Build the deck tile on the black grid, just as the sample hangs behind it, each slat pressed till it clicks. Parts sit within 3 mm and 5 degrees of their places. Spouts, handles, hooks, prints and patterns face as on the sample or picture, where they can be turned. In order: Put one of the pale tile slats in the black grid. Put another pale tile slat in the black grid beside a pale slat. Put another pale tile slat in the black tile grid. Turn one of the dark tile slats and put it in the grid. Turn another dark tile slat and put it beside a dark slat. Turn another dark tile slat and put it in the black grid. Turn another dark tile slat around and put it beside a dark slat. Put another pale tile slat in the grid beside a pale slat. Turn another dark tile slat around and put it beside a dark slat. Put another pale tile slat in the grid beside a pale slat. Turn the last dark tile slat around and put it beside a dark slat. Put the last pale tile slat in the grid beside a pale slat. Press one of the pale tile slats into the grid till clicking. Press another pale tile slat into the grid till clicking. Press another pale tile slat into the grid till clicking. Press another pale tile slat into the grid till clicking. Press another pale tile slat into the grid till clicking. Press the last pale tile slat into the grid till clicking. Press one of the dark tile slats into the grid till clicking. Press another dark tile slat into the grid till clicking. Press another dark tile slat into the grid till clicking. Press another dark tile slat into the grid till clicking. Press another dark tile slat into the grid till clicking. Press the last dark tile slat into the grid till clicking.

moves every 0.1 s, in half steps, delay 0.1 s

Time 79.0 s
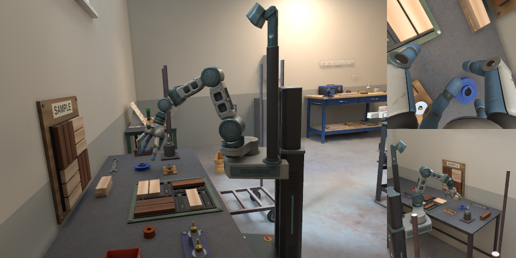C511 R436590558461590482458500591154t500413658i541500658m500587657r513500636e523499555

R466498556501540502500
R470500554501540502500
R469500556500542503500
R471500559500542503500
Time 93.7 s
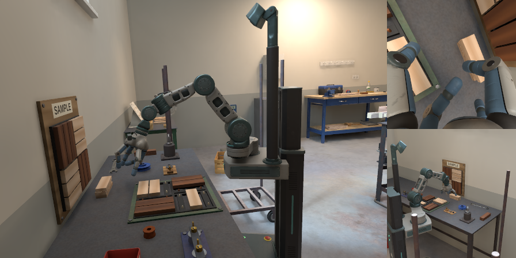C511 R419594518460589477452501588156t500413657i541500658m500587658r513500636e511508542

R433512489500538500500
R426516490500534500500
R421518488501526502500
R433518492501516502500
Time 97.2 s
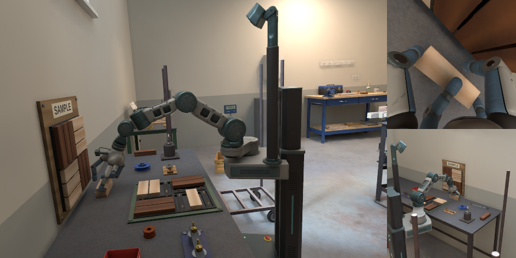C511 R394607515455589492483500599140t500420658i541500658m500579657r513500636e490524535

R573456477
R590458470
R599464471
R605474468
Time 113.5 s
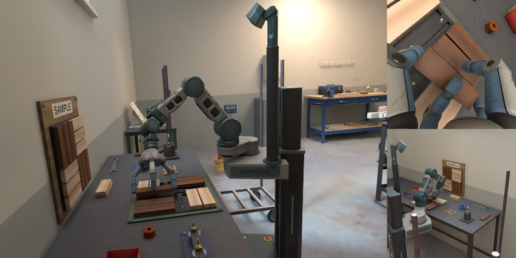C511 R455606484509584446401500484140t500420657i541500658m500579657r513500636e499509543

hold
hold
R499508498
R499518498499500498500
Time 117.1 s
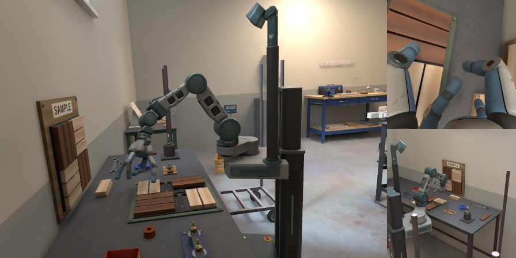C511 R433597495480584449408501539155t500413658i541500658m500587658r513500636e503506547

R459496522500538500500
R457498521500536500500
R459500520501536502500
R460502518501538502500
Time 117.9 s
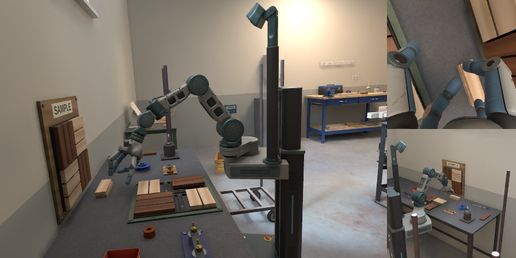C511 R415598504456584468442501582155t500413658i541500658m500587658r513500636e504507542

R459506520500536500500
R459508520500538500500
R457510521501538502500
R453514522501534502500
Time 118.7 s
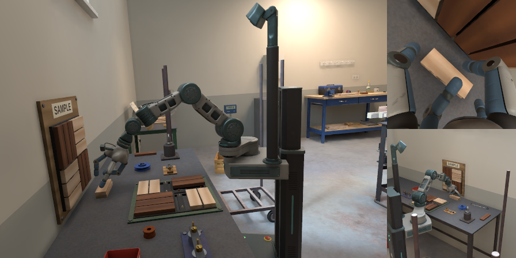C511 R396603515447584491484501599155t500413658i541500658m500587658r513500636e494516537

R494502505
hold
R500500500
R499504498
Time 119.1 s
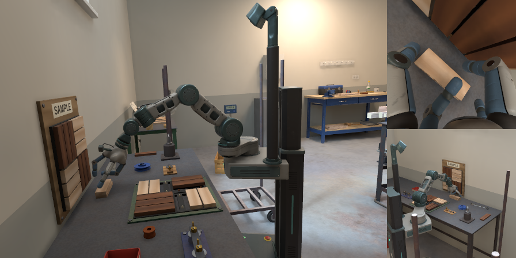C511 R394603516447584490483501599155t500413658i541500658m500587658r513500636e492518537

R497518497
R496532495
R496538495
R500534497
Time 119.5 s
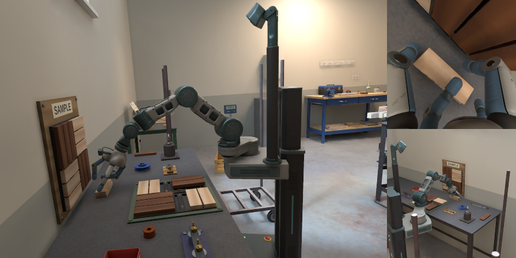C511 R393608515447584491483501599155t500413658i541500658m500587658r513500636e491519537

R500520500501502502500
hold
R502500499500500500500
hold
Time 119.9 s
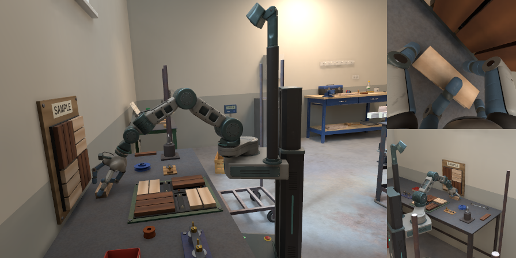C511 R393612515446584491484500599155t500413658i541500658m500587658r513500636e489521536

hold
Rt500509500m500494500
hold
Rt500506500m500494500
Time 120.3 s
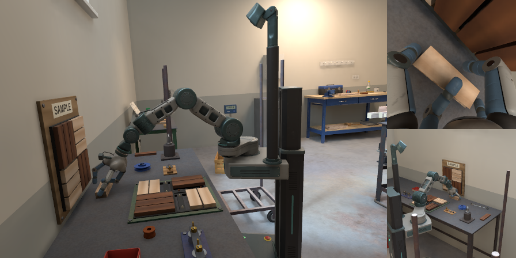C511 R393612515447584491484500599147t500418658i541500658m500584658r513500636e489521536

Rt500502500m500496500
Rt500502500m500494500
Rm500493500
Rt500503500m500493500
Rt500505500m500492500
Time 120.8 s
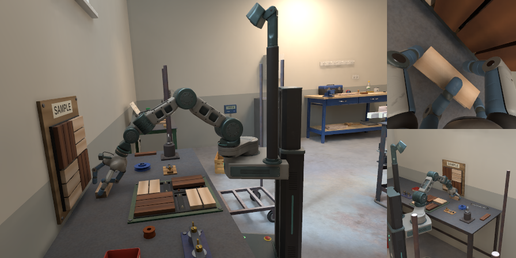C511 R393612515447584491484500599141t500420657i541500658m500580657r513500636e489521536

Rm500492501
Rt500507501m500491502
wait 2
R507482496
R519466492
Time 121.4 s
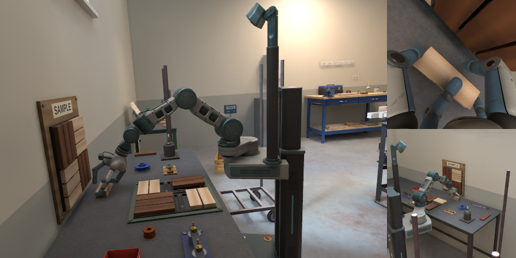C511 R393612515447584491484500599140t500421657i541500658m500580657r513500636e489521536

R544452481
R569450473
R587452463
R597462459
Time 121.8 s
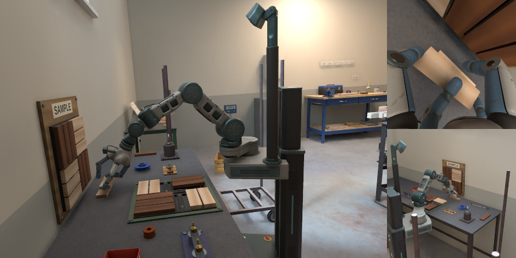C511 R402603511446584491484500599140t500421657i541500658m500580657r513500636e498514534

R603474457
R604482455
R606490454e585476477
R606494454
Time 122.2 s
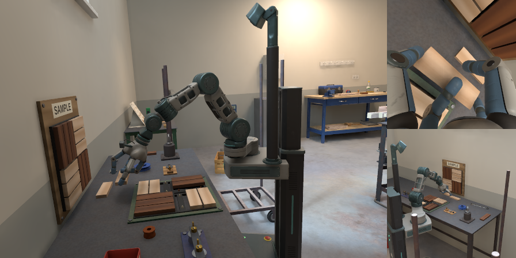C511 R423597502446584491484500599140t500421657i541500658m500580657r513500636e516505530

R606498454
R604502455
R604508455
R606510454
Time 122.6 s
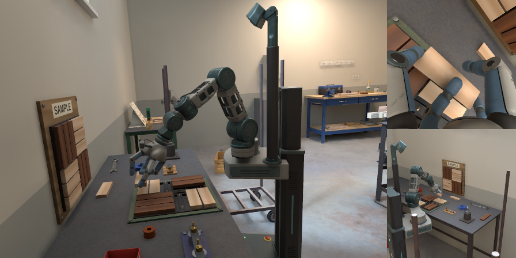C511 R445596492446584491484500599140t500421657i541500658m500580657r513500636e532502526

R604516455
R603522457
R598530458
R588534461
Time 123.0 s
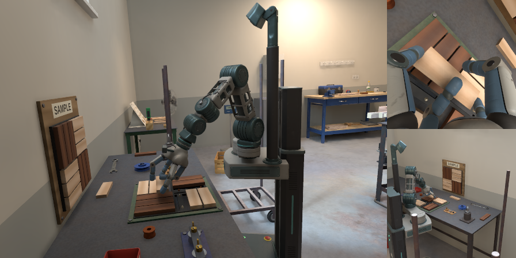C511 R467600482446584491484500599140t500421657i541500658m500580657r513500636e546500523

R569530470
R547522481
R523512490
hold
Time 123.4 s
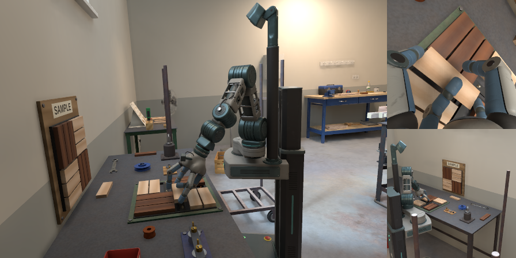C511 R482606475446584491484500599140t500421657i541500658m500580657r513500636e552501518

R500500500499500498500
hold
hold
R500510500
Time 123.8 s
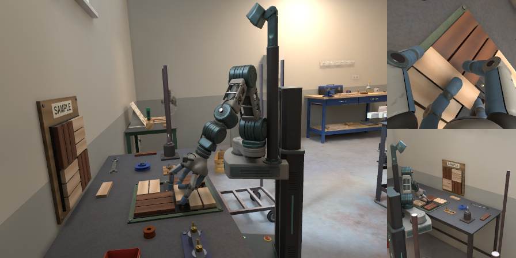C511 R483606475447584491484501599140t500421657i541500658m500580657r513500636e553501518

R502520499
R500524497498500501500
R500520497
R500516500
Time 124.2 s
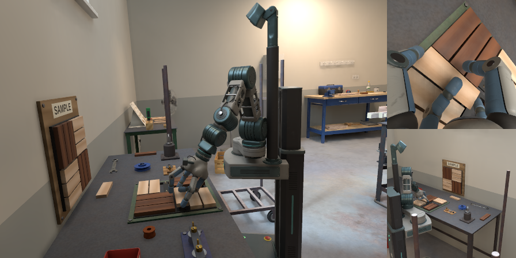C511 R483610475447584491484501599140t500421657i541500658m500580657r513500636e551503516

R501514502
hold
R500502500
R500500500
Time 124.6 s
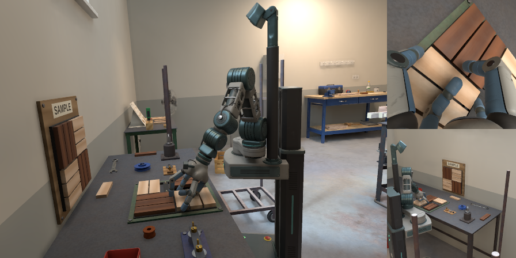C511 R483613475446584490484501599140t500421657i541500658m500580657r513500636e550504514

hold
Rt500489500m500505501
Rt500488500m500504501
Rt500488499
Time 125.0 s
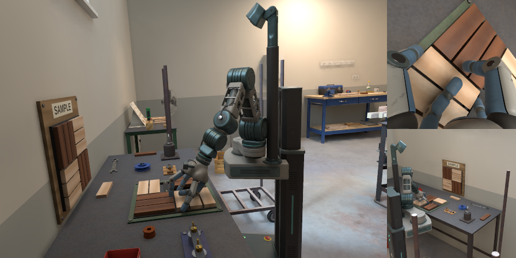C511 R483613475446584490484501599147t500416657i541500658m500582658r513500636e550504514

Rm500505500
Rt500501501
Rt500504501
Rt500504501
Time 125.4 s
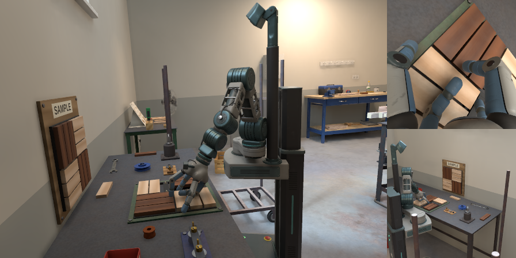C511 R483613475446584490484501599159t500409657i541500658m500587658r513500636e550504514

Rt500503500
hold
Rm500499500
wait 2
R497482505
R489462512
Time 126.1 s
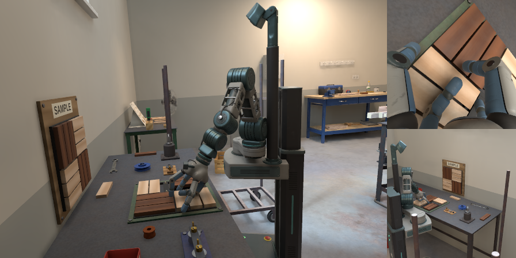C511 R483613475446584490484501599155t500413657i541500658m500587658r513500636e550504514

R477440528500502500500
R464428544500504500500
R452424557500510500500
R445426565502518499500
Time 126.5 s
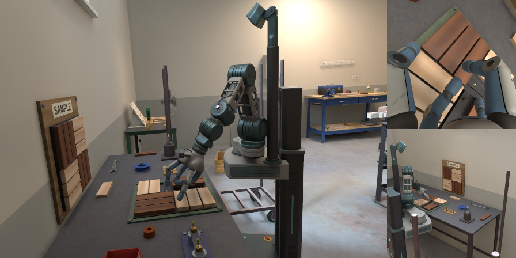C511 R479601480446584491485501599155t500413657i541500658m500587658r513500636e552499523

R443438572502524499500
R440452581502526499500
R438466587502528499500
R436476592500530500500
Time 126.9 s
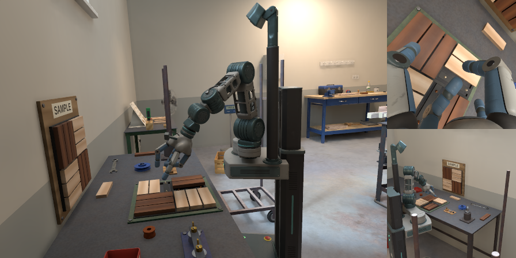C511 R467588496446584499500501600155t500413657i541500658m500587658r513500636e552497531

R438488593500530500500
R439496595502530499500
R439498595502528499500
R440500596500528500500
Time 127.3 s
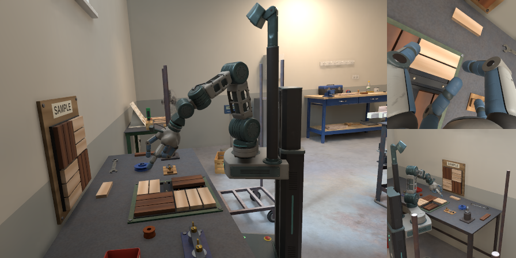C511 R454585516448585511522501598155t500413657i541500658m500587658r513500636e545497534

R444500601500530500500
R447500601499530498500
R448500600499528498500
R450500601500528500500
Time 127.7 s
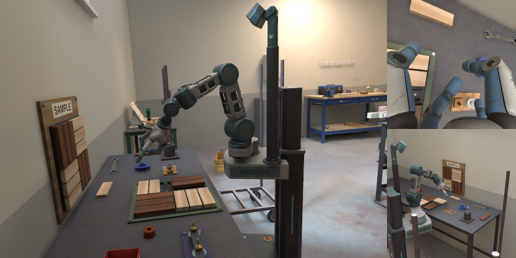C511 R442585537452585522542501591155t500413657i541500658m500587658r513500636e535498537

R454500603500528500500
R454500603500528500500
R457500606500528500500
R459500606500530500500e443516523
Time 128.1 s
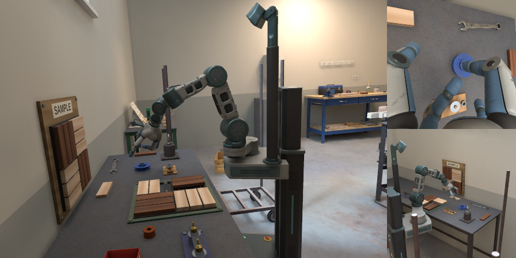C511 R432585559458586530560501580155t500413657i541500658m500587658r513500636e523499542

R462498606500530500500
R465500607500528500500
R465500609500528500500
R469500608500528500500
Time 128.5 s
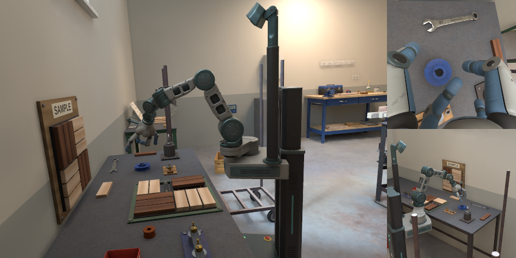C511 R424585582467586538576500565155t500413657i541500658m500587658r513500636e511502549

R472500608500528500500
R473504610500528500500
R475510612500528500500
R478516609500528500500
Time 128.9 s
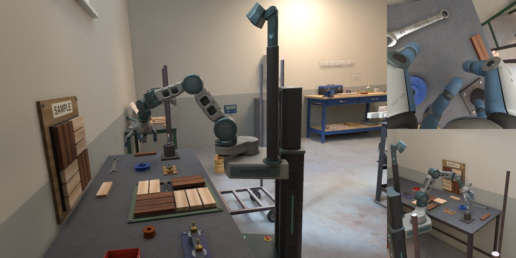C511 R419585605476587544588500548155t500413657i541500658m500587658r513500636e498507559

R479526608500528500500
R481536606500528500500
R485546602500526500500
R487552598500522500500
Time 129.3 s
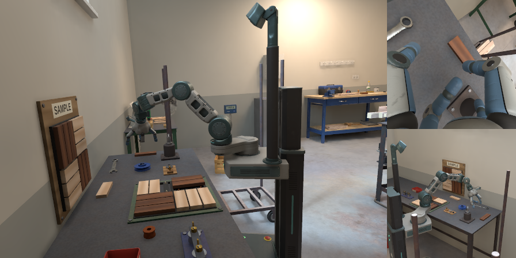C511 R415591629486587547596500528155t500413657i541500658m500587658r513500636e485515572

R490558590500514500500
R492560583500508500500
R495550562
R497534542500500503500
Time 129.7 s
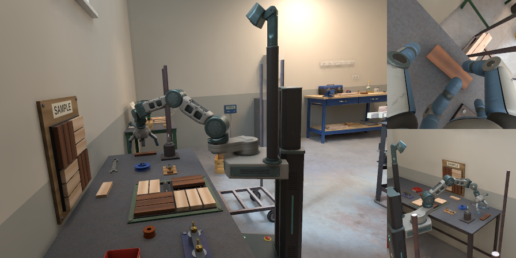C511 R413603648493587548599499516155t500413657i541500658m500587658r513500636e475525585

R497516518
R501506507501500502500
R500500500
hold
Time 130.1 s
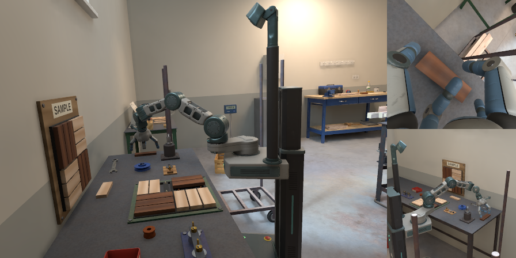C511 R412607654492587548599500516155t500413657i541500658m500587658r513500636e474528589

hold
hold
R502518499
R503534497
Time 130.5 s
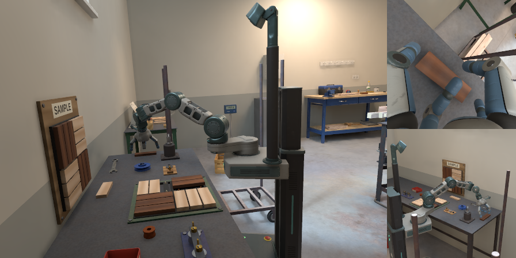C511 R412608654492587549599500516155t500413657i541500658m500587658r513500636e474527589

R503540500
R502532499
R502520499
hold
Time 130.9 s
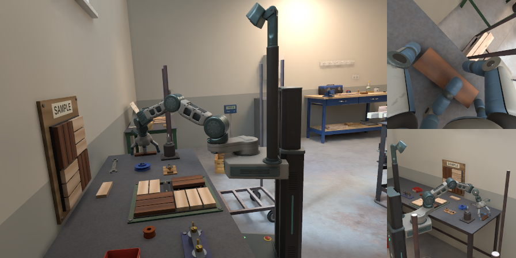C511 R413615654492587549599500516155t500413657i541500658m500587658r513500636e473530589

hold
hold
Rt500508500m500495500
hold
Rm500494500
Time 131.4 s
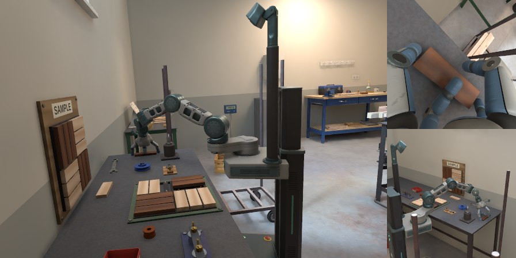C511 R413615654492587549599500516148t500418658i541500658m500584658r513500636e473530589

Rm500496500
Rm500495500
Rt500502501m500494500
Rt500504501m500494500
Rt500505501m500493499
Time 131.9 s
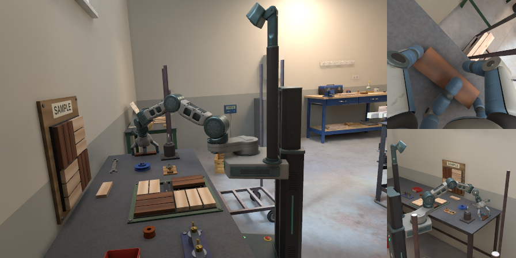C511 R413615654492587549599500516141t500420657i541500658m500580657r513500636e473530589

Rt500506501m500493500
Rt500507501m500492501
hold
hold
R499484490
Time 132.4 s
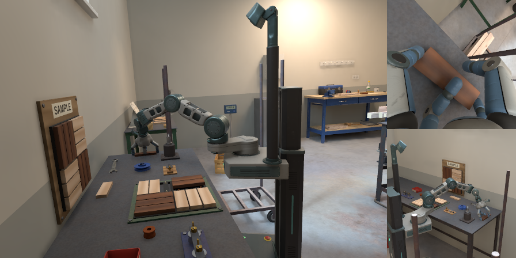C511 R413615654492587549599500516140t500421657i541500658m500580656r513500636e473530589

R499464477500498500500
R497446450500492500500e520470462
R498438430500486500500e529462448
R498438418500474500500
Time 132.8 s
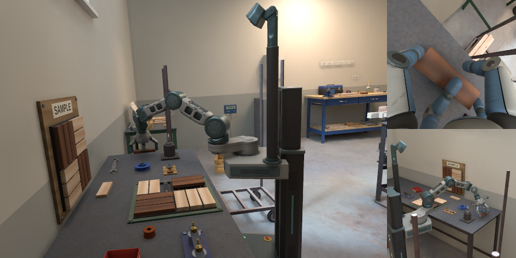C511 R412607646490587548598500520140t500421657i541500658m500580656r513500636e475526585

R498444420500464500500
R501454428499460498500
R502464432499460498500
R505472432500460500500
